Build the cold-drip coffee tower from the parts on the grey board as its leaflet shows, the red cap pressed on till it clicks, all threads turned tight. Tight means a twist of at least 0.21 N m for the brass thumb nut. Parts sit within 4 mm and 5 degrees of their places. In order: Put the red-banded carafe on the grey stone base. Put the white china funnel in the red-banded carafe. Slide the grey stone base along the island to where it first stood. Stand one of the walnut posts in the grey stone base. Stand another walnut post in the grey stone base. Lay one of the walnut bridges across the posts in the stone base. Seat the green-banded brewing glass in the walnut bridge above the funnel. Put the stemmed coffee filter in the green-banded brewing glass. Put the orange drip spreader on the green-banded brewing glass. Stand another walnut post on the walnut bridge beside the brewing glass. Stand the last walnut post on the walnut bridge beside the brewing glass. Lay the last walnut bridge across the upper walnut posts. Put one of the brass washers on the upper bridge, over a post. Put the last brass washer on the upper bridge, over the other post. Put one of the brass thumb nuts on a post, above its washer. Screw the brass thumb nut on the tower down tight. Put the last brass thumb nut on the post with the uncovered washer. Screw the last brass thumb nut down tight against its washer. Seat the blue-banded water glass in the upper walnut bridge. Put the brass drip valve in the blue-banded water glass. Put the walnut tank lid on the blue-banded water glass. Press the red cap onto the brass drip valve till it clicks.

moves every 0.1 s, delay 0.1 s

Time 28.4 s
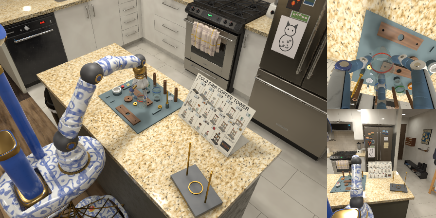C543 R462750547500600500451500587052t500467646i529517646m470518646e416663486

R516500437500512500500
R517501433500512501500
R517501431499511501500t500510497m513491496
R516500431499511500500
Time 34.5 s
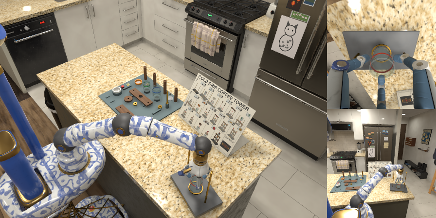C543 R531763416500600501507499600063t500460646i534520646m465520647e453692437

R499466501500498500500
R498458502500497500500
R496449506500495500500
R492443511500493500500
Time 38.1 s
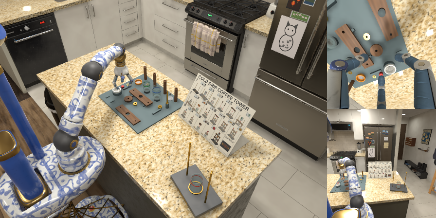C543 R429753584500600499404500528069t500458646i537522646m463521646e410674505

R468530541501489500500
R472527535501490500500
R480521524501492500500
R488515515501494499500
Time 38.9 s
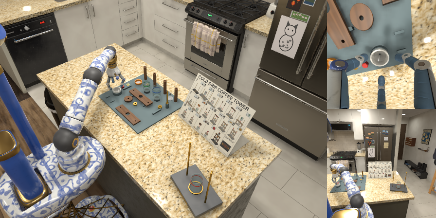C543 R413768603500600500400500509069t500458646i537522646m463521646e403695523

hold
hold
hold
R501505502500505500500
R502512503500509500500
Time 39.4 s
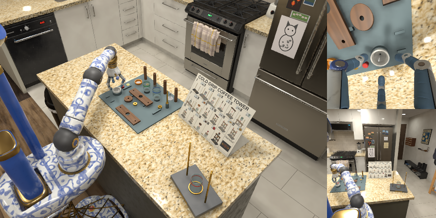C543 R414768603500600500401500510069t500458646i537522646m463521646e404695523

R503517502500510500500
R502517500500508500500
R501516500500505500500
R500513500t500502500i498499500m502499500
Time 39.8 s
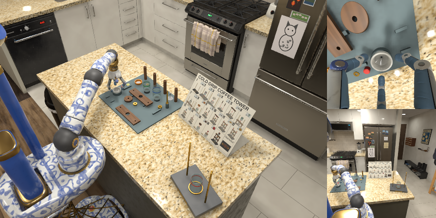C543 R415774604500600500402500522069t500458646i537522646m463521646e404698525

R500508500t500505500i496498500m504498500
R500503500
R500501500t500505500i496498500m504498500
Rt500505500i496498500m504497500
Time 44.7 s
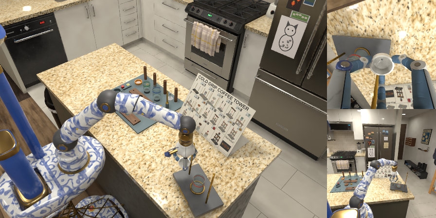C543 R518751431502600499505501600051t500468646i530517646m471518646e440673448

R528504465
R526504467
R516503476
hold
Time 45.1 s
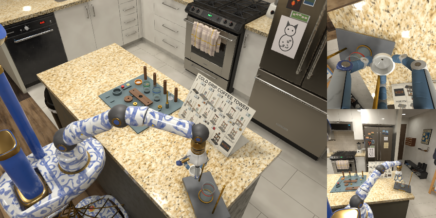C543 R530751419501600499505501600052t500469646i531518646m472520646e451688440

hold
hold
hold
hold
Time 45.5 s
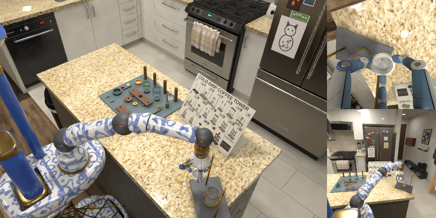C543 R531752416500600500505500600051t500468646i531518646m472520646e453692438

hold
R497494492501504500500
R494487487501506500500
R487476483501511500500
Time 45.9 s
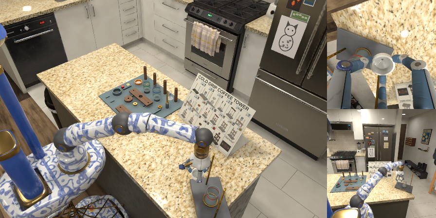C543 R530750415500600500507500600051t500468646i531518646m472519646e452691437

R482469486502515501500m510494497
R478465491501515501500
R479467493500514500500
R483474494500510500500
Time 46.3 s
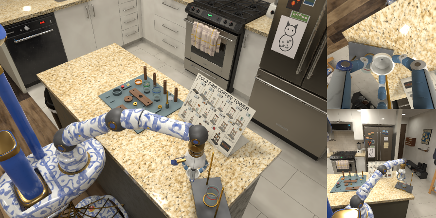C543 R524739410500600501524499597051t500468646i531518646m472518646e447684435

R488482497501506501500i490493497m511496497
R494491498
hold
hold
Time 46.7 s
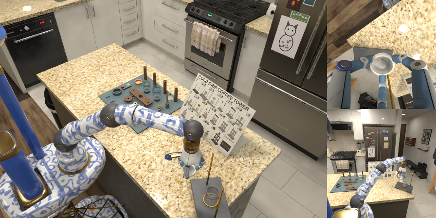C543 R519731408500600502534498594051t500468646i531517646m472519646e443678436

hold
B500497500
B499489501
B498478502
B497468502
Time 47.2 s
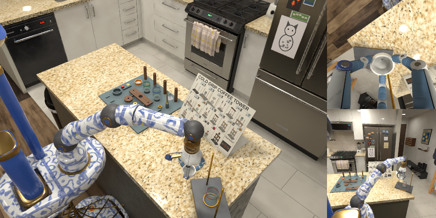C543 R519731407500600502533498594051t500468646i531517646m473519646e444678434

R501500499 B497462503
B497461503
B497465503
B497472502
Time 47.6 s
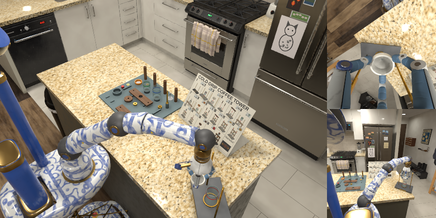C543 R529731396500600502533498594051t500468646i531517646m473519646e453678423

B498482501
hold
hold
hold
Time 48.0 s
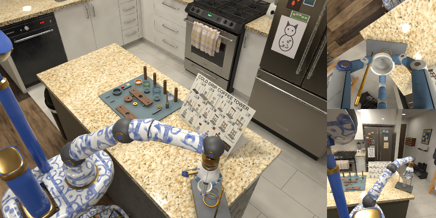C543 R533731390500600502532498595051t500468646i531517646m473519646e457678416

hold
R502504507500501500500
R504509516
R510517523499503500500
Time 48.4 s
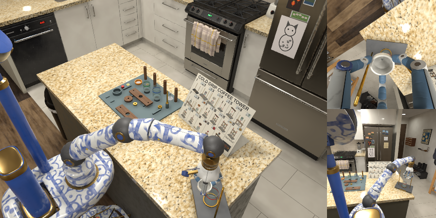C543 R534732391500600502533498594051t500468646i531517646m473519646e457678417

R516525524499505500500
R520530520500505500500
R520530513500505500500
R515524505
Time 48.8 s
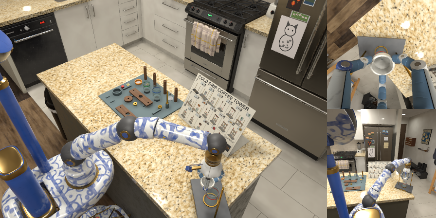C543 R540741400500600501538499592051t500468646i531517646m473519646e461682421

R510517501500502499500i490493497m511496497
R505509499
hold
hold
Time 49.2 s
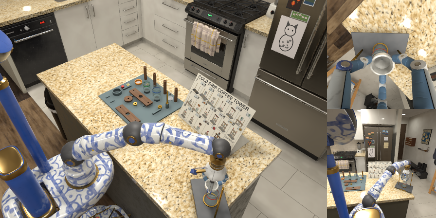C543 R544749401500600501541499591051t500468646i532516646m473519646e466689421

hold
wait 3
R500501500i488495497m509496497
R502502499
R503504498
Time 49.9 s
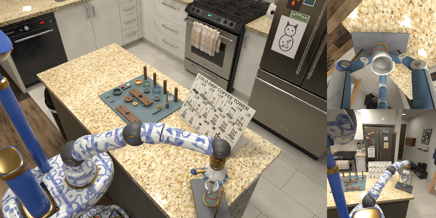C543 R545749401501600501541499591051t500468646i532516646m473520646e465689421

R503504498
R503504498
R503504498
R503505498499500500500
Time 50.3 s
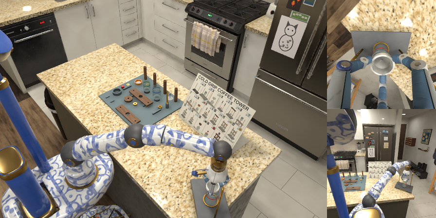C543 R546751400501600501541499591051t500468646i532517646m473520646e467691420

R501505499
R500505500
R500505500
R500506500
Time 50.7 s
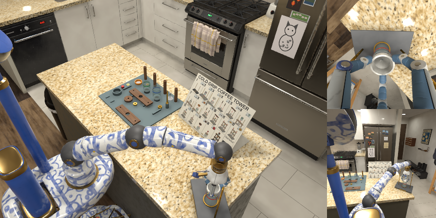C543 R547753400500600500541500591051t500468646i532517646m473520646e468692420

R500506500
R500505500
R500505500
R500504500
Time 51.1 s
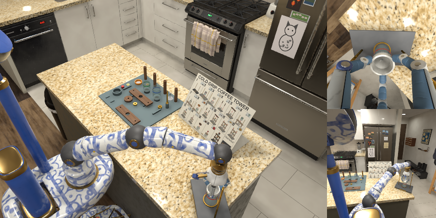C543 R547756400501600500541500591051t500468646i532517646m473520646e468693420

hold
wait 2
R500500500t500504499i494497499m505497499
R500500500500499500500t500501500i499500500m501500500
Rt500499500i501500500m499501500
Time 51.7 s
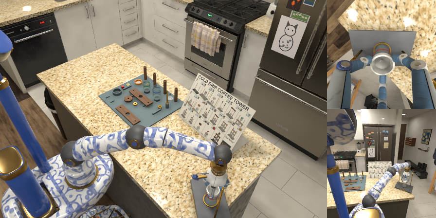C543 R547757400500600500541500591052t500468647i532517647m473520646e468693420

Rt500498500i501501500m499501500
Rt500497500i502501500m498501500
Rt500497500i502501500m498501500
Rt500494500i504503500m495501500
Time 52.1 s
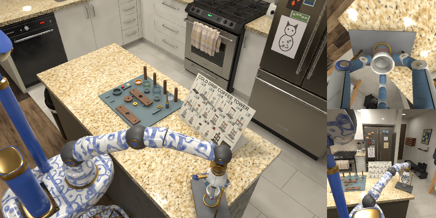C543 R547757400500600500540500591056t500466647i534518647m471521646e468693420

Ri502502500m495500500
Ri500501500m496499500
R499498501t500497500i500501500m496500500
R499491500t500497500i501501500m496501500
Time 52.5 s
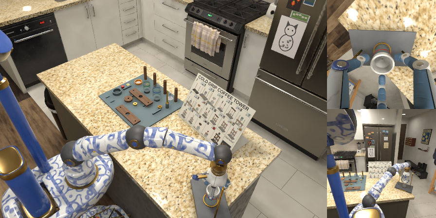C543 R547757400500600500540500591065t500460647i536520647m466521647e468693420

R500483500500501500500t500504500i497498500m503497500
R499476500t500511500i492495500m509494500
R497470501t500512500i489494500m510494500
R492461503t500502500i497499500m502499500
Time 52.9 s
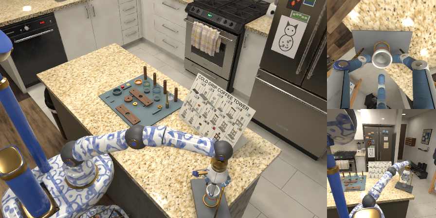C543 R546749400501600500541500591055t500465647i532518647m469518647e467692420

R487455505t500505498i492496498m507496498
R482453508t500503500i497498500m502499500
R479453512t500504499i496497499m503498499
R476454517t500507498i492495497m508495497
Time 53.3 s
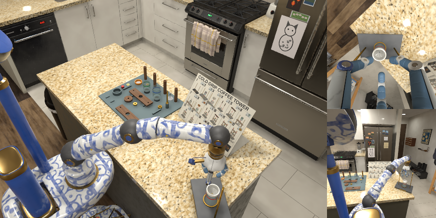C543 R540731402501600500541500591042t500471646i525514646m475515646e463685421

R476458522t500501500i499500500m501499500
R479465526t500502500i496498499m503498500
R484474528t500506499i492496498m507496498
R489484530t500498501i503501501m498501501
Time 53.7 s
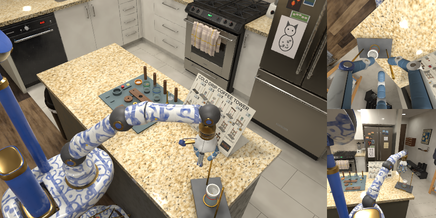C543 R531714412501600500541499591035t500474646i521512645m478513645e454673426

R494493530t500497501
R500503531
R505512531500501501500i503502501
R509523530497503500500m499501501
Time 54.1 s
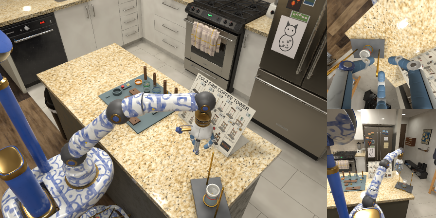C543 R530713425501600500542500591038t500472646i524513646m477513646e451669432

R513532528492507499500
R516538524485513498500
R518542519479519497500
R517544512476521494500
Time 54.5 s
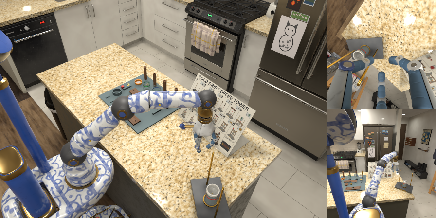C543 R536727435501599485554513583040t500472646i524514646m476514647e454673441

R516545507474521492500
R514545500475520490500
R512544494478518490500
R508538489483513491500e508529524
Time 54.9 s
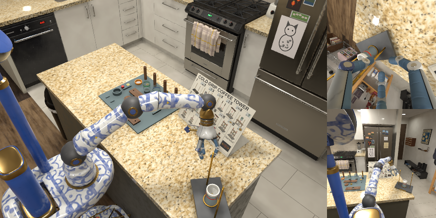C543 R542745436501587451578530556040t500472646i524514646m476514647e460686456

R505531487488508493500
R503523488493504496500
R502515490
R501507494
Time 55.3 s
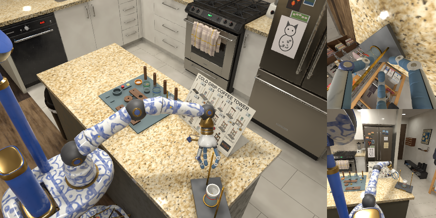C543 R544757431501579439585531542040t500472646i524514646m476514647e463696462

hold
hold
hold
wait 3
R500506495t500503500i498499500m503498500
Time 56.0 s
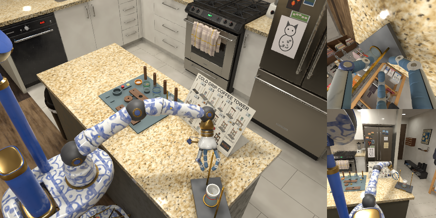C543 R544758430502579439585531542040t500472646i524514646m476514647e463696462

R500513490t500503499i496498499m504497498
R500518487t500510497i487492495m514492494
R501518487t500500501i499500500m501499500
R500517487t500506498i493496497m508496497
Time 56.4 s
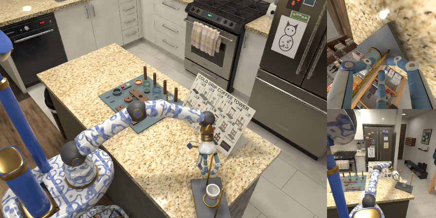C543 R545764426502579439585531542024t500478645i517510644m483510644e464697462

R500514489500501499500t500497502i505503503m495503503
R500508493
hold
Ri502501501
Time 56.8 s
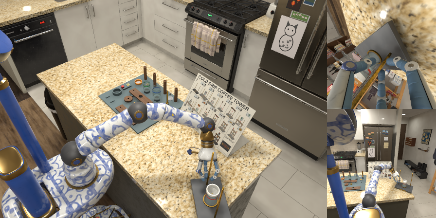C543 R545769422502579438586531541029t500477646i520512646m481511646e465698461

Rt500503500i498499500m502499500
Rt500505500i496497500m504498500
Rt500505500i496497500
Rt500505500i496497500m504498500
Rt500505500i495498500m504498500
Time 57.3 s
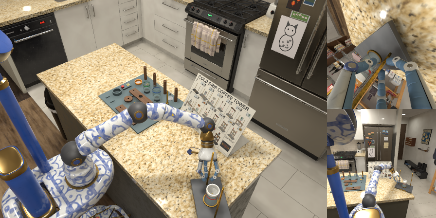C543 R545768422502579438586530541024t500480647i518510647m483510646e465698461

Rt500505500i495498500m504498500
Rt500505500i495498500m504497500
Rt500505500i495497500m504497500
Rt500505500i495497500m504497500
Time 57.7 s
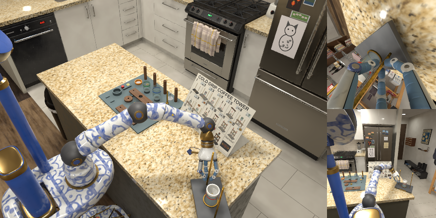C543 R545768422502579438586530541013t500486647i513508647m487508646e465698461

Rt500505500i495497500m500499500
R500500500t500505500i499499500
Rt500505497i492495495m508495495
Rt500514491i481489486m521488487
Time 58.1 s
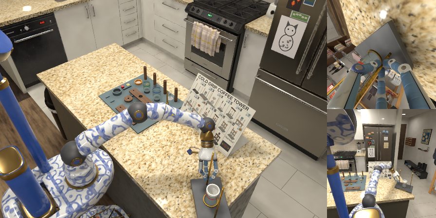C543 R545768422502579439586530541007t500490647i510506648m488507647e465698461

Rt500518487i476486481m526486482
Ri476487482m524487483
Rt500518489
Rt500519488i475486481m525485481
Rt500521486i473485478m528483478
Rt500523485i470483475m530482475
Rt500523484i470483474m531482474
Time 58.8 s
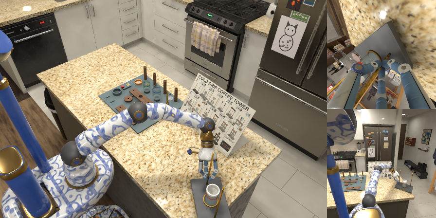C543 R545769423502579439586530542003t500492646i508505646m490506646e465698460

Ri471484475
R499499498i474484476m526480476
R496499500499498500500
R492499502499497500500
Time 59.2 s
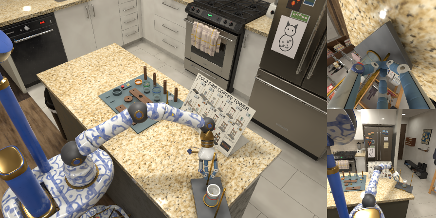C543 R545769423502579439586530542000t500494645i505503644m494508645e465698461

R489499503499496501500
R487498505500496501500
R486499506500496501500
R485499507500497501500
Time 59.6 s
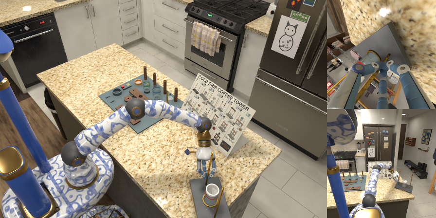C543 R543769424505579438583530546000t500495644i503504644m494509646e462694463

R485499506500497501500
R489500505500496500500
R491501505500496500500t500497502i501501502m497498502
R494500504t500499502i499500502m500497502
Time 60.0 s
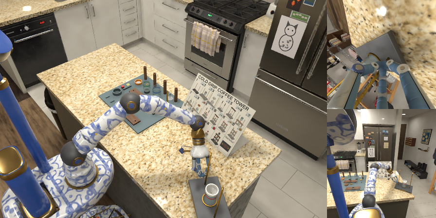C543 R538768426508579439581531550000t500494644i505502644m496506645e457688466

hold
Rt500503500m503497500
R500500500t500502499i497499498m503497498
R500500504t500504498i494497497m506496496
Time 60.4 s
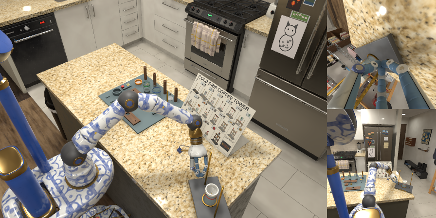C543 R536769428510579439580531552000t500491647i507503647m493505648e455687467

R502501510t500504498
R505502511500502500500t500499499i499500498m501499498
R508502510500505500500t500486501i512507501m488507501
R509502506499507500500t500474500i523514500m477513500
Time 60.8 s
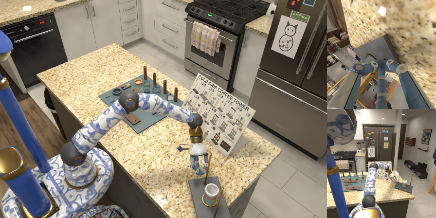C543 R537769431509579439580531551000t500491647i506503647m494504647e456689468

R508502503497507500500t500477500i525515500m475514500
R506502500497505500500t500482499
R504501498
R502501493
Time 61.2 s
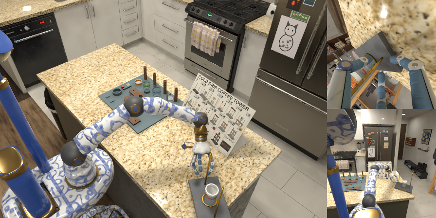C543 R540770432503577436584532543051t500466647i529517647m471517647e461696468

R500501489
R499501485
R500500483
R499499482
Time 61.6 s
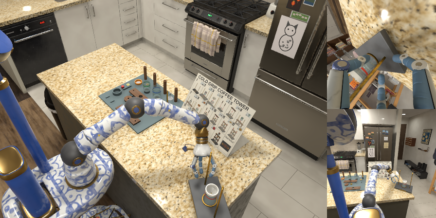C543 R540770428503577436585532543059t500462646i533519646m467519647e461696466

R499499483
R498499486
R498500490
R499500495
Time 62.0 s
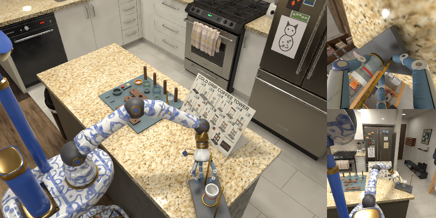C543 R540770421503577436584532543060t500462646i533519646m467519647e462694464

hold
hold
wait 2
R495500501
R490500502500501500500
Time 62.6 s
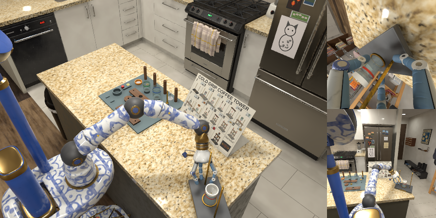C543 R540770420503577436584532543060t500462646i533519646m467519647e462694463

R488499503
R489499503
R490499504
R489499506
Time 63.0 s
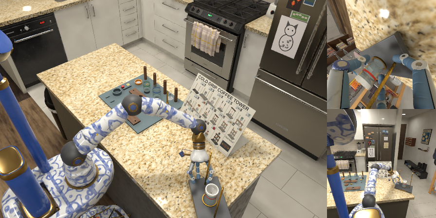C543 R535770421503577436585532542060t500462646i533519646m467519647e459691465

R489500506
R488500507
R487499508m506495499
R486499509m510492499
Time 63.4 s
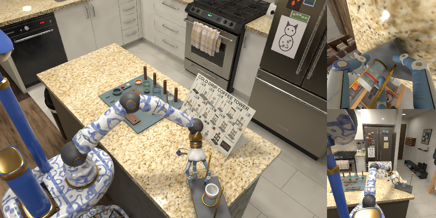C543 R532770423502577436585532542066t500462646i533519646m459525647e456688467

R486499509m512491499
R486499510m515489499
R485499511m517489498
R485499511m519488497
